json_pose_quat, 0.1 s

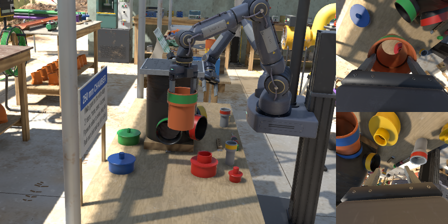R 385 -226 853, -15 70 -70, -77 -53 -37, 70. L 452 419 1001, -1 0 -100, -71 -71 0, 91. Base. Camera 232 1983 1420, 17 -94 -30, -98 -19 4
{"right": {"position": [0.385, -0.226, 0.853], "rotation": [0.316, -0.844, 0.369, 0.225], "gripper": 0.070}, "left": {"position": [0.452, 0.419, 1.001], "rotation": [0.001, 0.924, -0.382, -0.003], "gripper": 0.091}, "base": [0.000, 0.000, 0.000]}

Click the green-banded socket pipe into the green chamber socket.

{"right": {"position": [0.385, -0.225, 0.853]}, "left": {"position": [0.452, 0.419, 1.002], "rotation": [0.001, 0.924, -0.382, -0.002], "gripper": 0.093}, "base": [-0.002, 0.005, -0.006]}
